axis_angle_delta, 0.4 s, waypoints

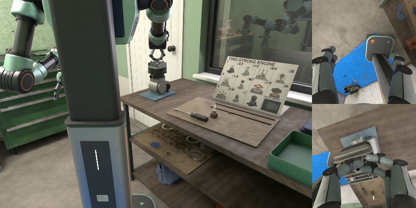R 669 -227 239, 0 0 -100, 49 -87 0, 0, tips 0 -9 130, 12 12 132, -12 -2 126. L 277 254 132, 0 0 -100, 0 -100 0, 126, tips 0 75 145, 12 -74 147, -12 -74 147. Base. Camera -784 -250 540, 92 3 -40, 2 -100 -2

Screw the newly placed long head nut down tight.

right position: 0.2 0.5 -0.1; rotation: 0.00 0.00 -1.00 52.5; gripper: 0.0; thumb: 0.0 1.7 -1.3; index: 0.0 -2.1 -1.3; middle: 0.0 -0.5 -0.4
left position: 0.1 0.0 0.0; rotation: -0.75 0.46 -0.48 0.1
base: 0.0 0.0 0.0
